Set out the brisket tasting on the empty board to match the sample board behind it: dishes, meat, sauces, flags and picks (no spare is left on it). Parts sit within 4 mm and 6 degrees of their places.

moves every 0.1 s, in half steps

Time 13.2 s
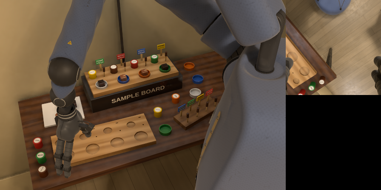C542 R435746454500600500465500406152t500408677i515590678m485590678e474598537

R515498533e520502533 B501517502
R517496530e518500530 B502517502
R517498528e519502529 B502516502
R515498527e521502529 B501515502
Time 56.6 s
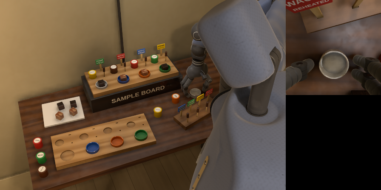C542 R561817613500600500405500470075t500450676i515548678m485548678e633666560

hold
hold
Rt500504500i500496500m500496500
Rt500512500i500488500m500488500
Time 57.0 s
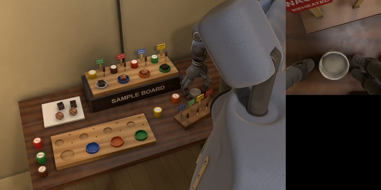C542 R561817612500600500405500470071t500452677i515546678m485546678e633666560

Rt500512500i500488500m500488500
Rt500507500i500494500m500494500
Rt500503499i500497499m500497499
Rt500506499i500495499m500496499
hold
Rm500496499
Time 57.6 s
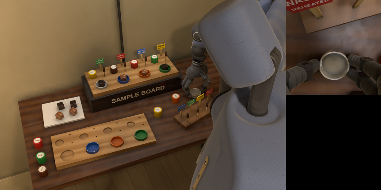C542 R561818612500600500405500470052t500462676i515537678m485536678e633666560

Rt500505499i500494499m500495499
hold
hold
R499476497
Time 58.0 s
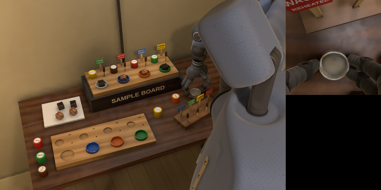C542 R561817612500600500405500470052t500462676i515537678m485536678e633666560

R494454493e514500490
R479436482e514500492
R460430470e505504498
R435440456
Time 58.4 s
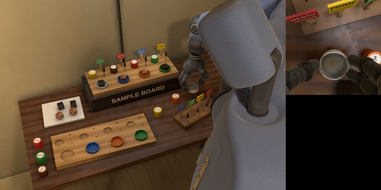C542 R555804608499600500405500470052t500462676i515537678m485536678e637666558

R420456446
R408470442
R408482442
R408490438
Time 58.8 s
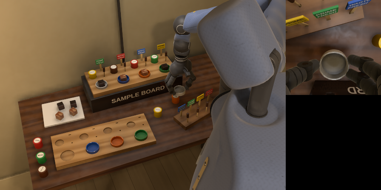C542 R535799596500600500405500470051t500462676i515537678m485536678e629666562

R408496438e435508531
R410498438e430510532
R410498438e426504532
R410500438
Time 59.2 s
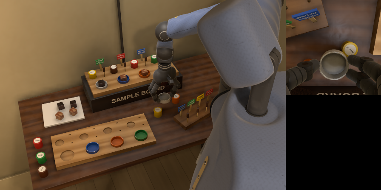C542 R516800582500600500405500470051t500462676i515537678m485536678e615667568

R410502438
R412500439
R412500439
R410500438
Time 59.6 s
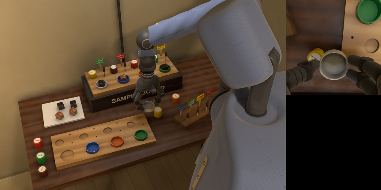C542 R496801569500600500405500470051t500462676i515537678m485536678e596667574

R410500438
R408500438
R410500438e397500513
R412500439e395500508
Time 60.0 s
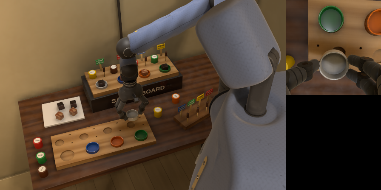C542 R476802556500600500405500470051t500462676i515537678m485536678e574668577

R409498440e396500504
R412500439
R410498438
R410500438
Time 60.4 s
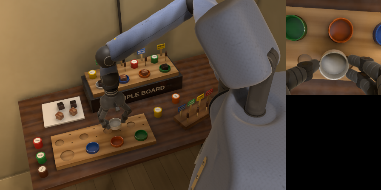C542 R456802543500600500405500470051t500462676i515537678m485536678e551668577

R408500438e394508486
R412500439e394502482
R410498438
R410500438
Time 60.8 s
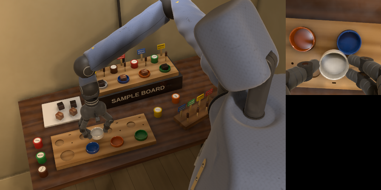C542 R437803530500600500405500470051t500462676i515537678m485536678e527669572

R410500438
R410502438
R413502442
R420504445e414510461
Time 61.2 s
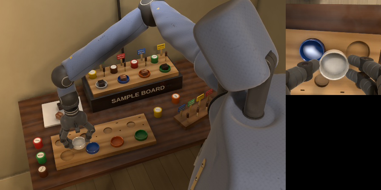C542 R417805517500600500405500470051t500462676i515537678m485536678e506672565

R427506449e419510459
R446506463e440512467
R465508474
R488506487
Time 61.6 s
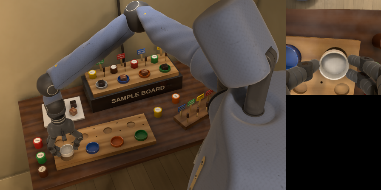C542 R407807510500600500405500470051t500462676i515537678m485536678e493673557

R498498495
hold
hold
R499508497
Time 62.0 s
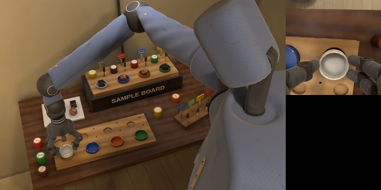C542 R407807510500600500405500470051t500462676i515537678m485536678e493674557

R498518499
R500522500
R503520499502500501500t500505499i500496500m500497500
R503510497t500502500i500499500m500499500
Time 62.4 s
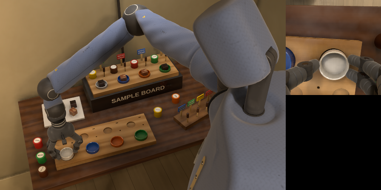C542 R406812510500600500405500470052t500462676i515537678m485536678e492676556

Rt500499500i500501500m500501500
R501496498t500498500i500502500m500502500
Rt500496500i500503500m500503500
Rt500496500i500504500m500504500
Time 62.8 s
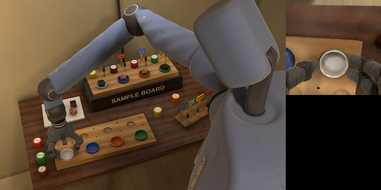C542 R406812510500600500405500470057t500459676i515539678m485538678e492677556

Rt500495500i500504500m500505500
Rt500497500
Ri500502500m500503500
hold
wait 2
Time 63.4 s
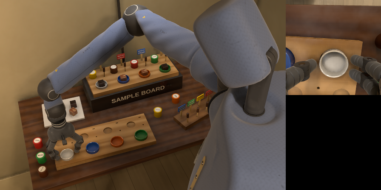C542 R406812510500600500405500470065t500456676i515543678m485543678e492677556

R503478499500494500500t500508500i500492500m500492500
R501460503500486500500t500502500i500499500m500499500
R493454523500480500500t500505500i500496500m500496500e504472506
R488464544500476500500t500505500i500495500m500495500e502474505
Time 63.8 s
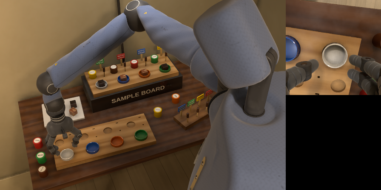C542 R405806514499600500409499459056t500460677i515539678m485539678e493673557

R478470569500474500500t500505500i500495500m500495500e507480505
R474478586501472498500t500505500i500495500m500495500e504484501
R472484598501472498500t500502500i500499500m500499500e494488498
R472492598500472500500t500505499i500496499m500497499e493494497
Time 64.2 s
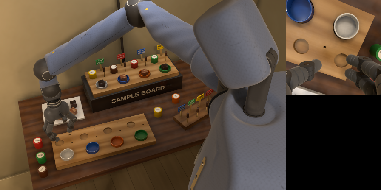C542 R399802533500600500419500441046t500465677i515534678m485534678e494668558

R469488599501472503500t500502500i500498500m500499500e491492496
R472490596502474501500t500504499i500496499m500497499e483494489
R472494596502474501500t500498500i500500501m500499500e473500486
R471494596502472501500
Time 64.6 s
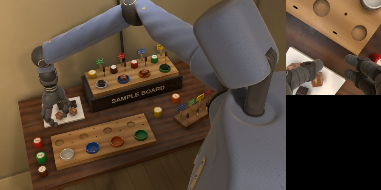C542 R392801555500600499433499426042t500468676i515532678m485532677e491666557

R476498587502472501500m500500501
R480500576502474501500
R483504556502480501500
R490506537502486501500i500500499
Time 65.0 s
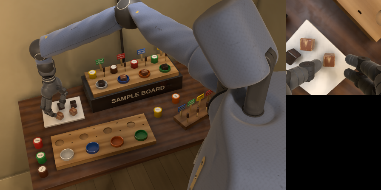C542 R387802570500600499447499415044t500466676i515533679m485533678e486667553

R496504516502492501500
hold
hold
R503496497502500501500
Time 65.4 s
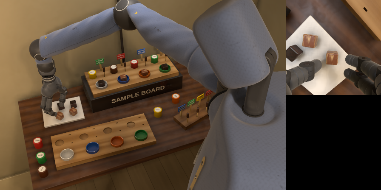C542 R387803572500600499449500414044t500466676i515533678m485532678e485667552

hold
R501498496
R503508499
R506520502500502500500
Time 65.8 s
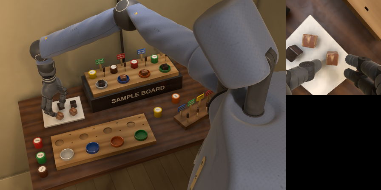C542 R387805572500600500449500414044t500466676i515533678m485532678e484668552

R506530502
R503530499502502501500
R503526497502502501500
R503520497
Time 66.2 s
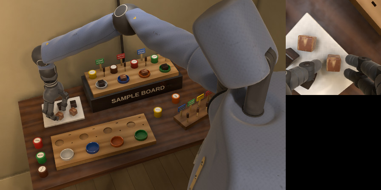C542 R387812573500600500447500415044t500466676i515533678m485532678e483673551

hold
R501500496
Rt500503500i500497500m500496500
Rt500511500i500489500m500488500
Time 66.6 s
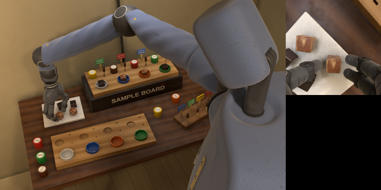C542 R387813573500600500447500415041t500467676i515531678m485531678e483674551

Rm500488500
Rt500511501i500489501m500488500
Ri500494500m500494499
Rt500500499i500494500m500493499
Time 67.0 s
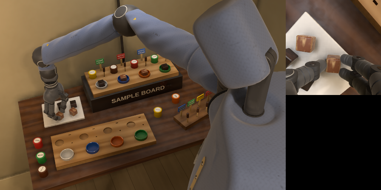C542 R387812573500600500447500415024t500475678i515523679m485522679e483674551

Rt500504499i500497499m500497499
Ri500497499m500497499
Rt500506499
Rm500497499
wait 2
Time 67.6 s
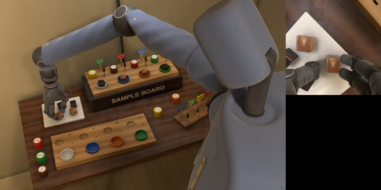C542 R387812573500600500447500415024t500475678i515522679m485522679e483674551

R512482492500506500500e499494502
R523466483500510500500
R545462470500516500500
R570468456500522500500
